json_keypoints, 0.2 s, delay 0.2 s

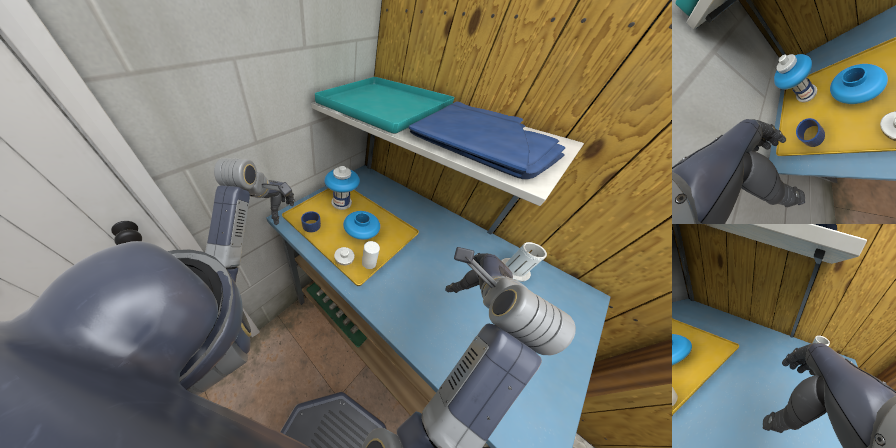R 501 -59 176, 24 34 -91, 95 -27 15, 80, tips 15 1 126, 21 95 126, 4 99 125, -12 99 122, -28 99 105. L 457 468 159, 0 0 -100, -98 -22 0, 78, tips 15 -3 126, 21 -94 126, 4 -98 125, -12 -98 122, -28 -98 106. Base. Camera 101 45 647, 59 37 -72, 53 -85 0
{"right": {"points": [471.7, -99.9, 284.9, 453.2, -45.2, 168.3, 548.7, -72.6, 183.6], "thumb": [14.9, 1.4, 125.6], "index": [21.0, 95.1, 125.9], "middle": [4.0, 98.6, 125.3], "ring": [-12.4, 99.1, 121.6], "little": [-28.2, 98.9, 105.2]}, "left": {"points": [457.5, 468.6, 279.3, 409.3, 457.5, 159.5, 504.7, 479.1, 159.1], "thumb": [15.3, -3.1, 125.9], "index": [20.9, -94.1, 126.2], "middle": [4.1, -97.8, 125.2], "ring": [-12.4, -98.3, 121.6], "little": [-28.2, -98.1, 105.6]}, "base": [0.0, 0.0, 0.000]}

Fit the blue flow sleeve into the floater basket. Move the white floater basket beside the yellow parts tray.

{"right": {"points": [502.9, -197.6, 243.5, 512.4, -109.6, 146.3, 603.5, -163.0, 166.3], "thumb": [15.1, -4.4, 124.2], "index": [21.0, 97.4, 125.4], "middle": [4.0, 98.8, 125.3], "ring": [-12.5, 98.6, 121.7], "little": [-28.2, 98.8, 105.7]}, "left": {"points": [539.5, 453.0, 231.2, 491.1, 432.9, 111.1, 588.6, 473.2, 111.3], "thumb": [15.3, 3.9, 123.9], "index": [20.9, -97.1, 125.2], "middle": [4.1, -96.8, 125.2], "ring": [-12.5, -98.8, 121.6], "little": [-28.2, -97.9, 105.7]}}
